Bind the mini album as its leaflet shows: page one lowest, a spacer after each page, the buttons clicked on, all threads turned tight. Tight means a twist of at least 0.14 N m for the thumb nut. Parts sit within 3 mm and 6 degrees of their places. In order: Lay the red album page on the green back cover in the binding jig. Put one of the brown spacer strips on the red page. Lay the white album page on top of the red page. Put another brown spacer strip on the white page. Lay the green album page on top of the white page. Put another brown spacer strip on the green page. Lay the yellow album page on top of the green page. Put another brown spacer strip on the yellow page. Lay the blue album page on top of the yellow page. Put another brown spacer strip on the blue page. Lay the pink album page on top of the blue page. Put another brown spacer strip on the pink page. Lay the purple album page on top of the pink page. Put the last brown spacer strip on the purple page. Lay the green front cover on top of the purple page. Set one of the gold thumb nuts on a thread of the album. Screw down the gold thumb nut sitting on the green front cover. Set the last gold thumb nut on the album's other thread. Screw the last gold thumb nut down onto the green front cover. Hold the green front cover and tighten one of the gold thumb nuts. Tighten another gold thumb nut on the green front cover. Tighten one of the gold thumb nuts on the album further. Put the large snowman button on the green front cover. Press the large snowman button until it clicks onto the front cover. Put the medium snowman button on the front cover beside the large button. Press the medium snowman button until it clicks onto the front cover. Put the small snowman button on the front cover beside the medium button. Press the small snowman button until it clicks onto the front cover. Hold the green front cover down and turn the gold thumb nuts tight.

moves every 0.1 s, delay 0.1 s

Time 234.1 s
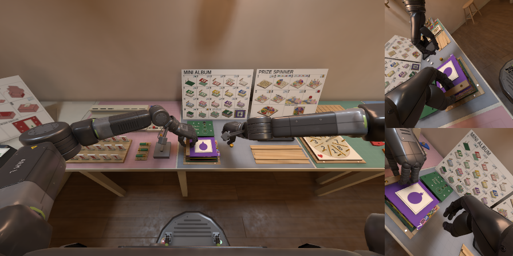C548 R539625340500600500474500596009t514535624i524559626m507559625r490540566l479539560e612542289 L492633340501600502400502494015t515469625i524440626m507439625r490459562l479460556e401574302 E500547

L500498500500501499500
L500498500500502499500r500501502l500500501
L500500499t501494499i499503499m500502500r500500501
L500502499t501490498i499504498m499504499r500500498l501500499
Lt501489497i499505498l501499498
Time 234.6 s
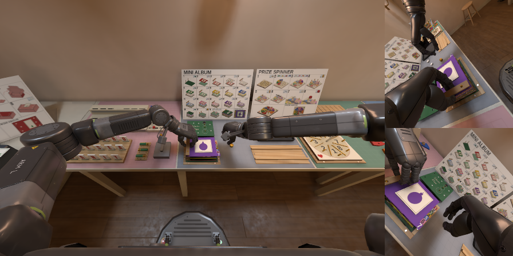C548 R539625340500600500474500596009t514535624i524559626m507559625r490540566l479539560e612542289 L492633340502600502400502496015t515469624i524440626m507439625r490459563l478460557e401575302 E500547

Lt501491498r500500497
Lt501492498i499504499r500500497l500500498
Lt501493498m500503499l500500498
Rt501496500i500503500m500503500 Lt501495499i500503499m500502499
Rt501491500i500508500m500509500 Lt500499500i500501500m500501500r500500501l500500501
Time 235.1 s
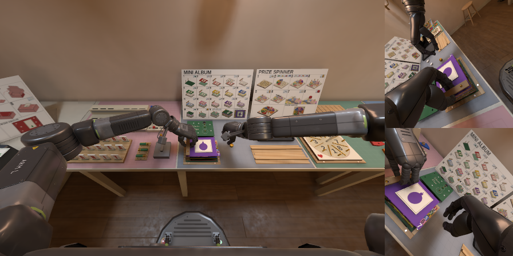C548 R539625340500600500474500596010t515534624i524560626m507559625r490540566l479539560e612542289 L492634340502600502400503496015t515469624i524440625m506439625r490459559l479460554e401575302 E500547

Rt500486500i500513500m500514500 Lt500501500i500499500m500499500
Rt500483500i500517500m500517500 Lt500501500i500498500m500498500
Rt500482500i500518500m500518500 Lt500501500i500497500m500497500
Rt500482500i500518500m500518500 Lt500502500i500496500m500497500
Rt500481500i500518500m500518500 Lt500504500i500492500m500495500r500500501l501500501
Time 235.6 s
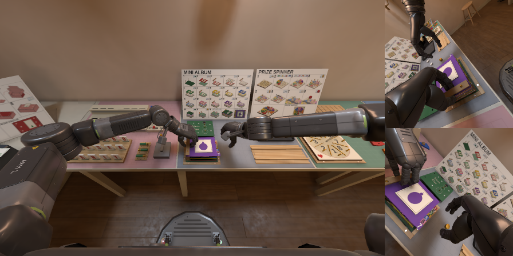C548 R539625340500600500474500596053t515514624i524581626m507581625r490540566l479539560e612542289 L492634340502600502400502496018t515471625i524439625m506437626r490459560l478460555e401575302 E500547

Rt500481500i500517500m500517500 Li500492500r500500502l500500502
Rt500483498i499513499m500517500 Lt500502500i500495500r500500504
Ri499510498 Lr500500504l500500502
Li500501500r500500502
Ri500503499 Lr500500502l500500501
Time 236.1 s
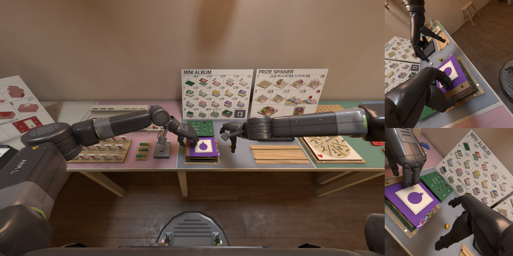C548 R539625340500600500474500596096t515489623i523605624m507606625r490540566l479539560e612542289 L492634340502600502400502496028t515475625i524431625m506432626r490459565l478460558e401575302 E500547

Rt500499500 Ll500500501
hold
hold
Ll501501501
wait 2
L499497499
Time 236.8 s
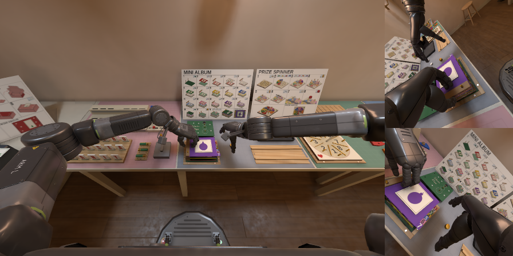C548 R539625340500600500474500596096t515488623i523606624m507607625r490540566l479539560e612542289 L492634340502600502400502496028t515475625i524432625m506432626r490460566l479461559e401575302 E500547

L499488499e498491501
L496479500500499500500
L487477502500494500500
L478479504499488500500
L473483505499485501500
